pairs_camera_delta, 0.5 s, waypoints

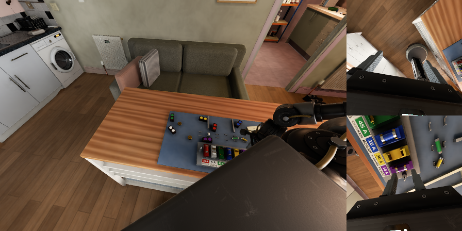R 409 193 684, 0 64 77, 25 -74 62, 38. L -577 50 182, 0 65 76, 88 -37 31, 110. Base. Head -29 50. Camera 740, 0 -65 -76

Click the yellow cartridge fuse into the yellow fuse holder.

R: position x=+14 y=-24 z=+25 rotation rx=-0.1 ry=+21.3 rz=+25.4 grip=+16 | L: position x=+0 y=+0 z=+1 | base forward=+0 left=+0 turn_left=+0.0
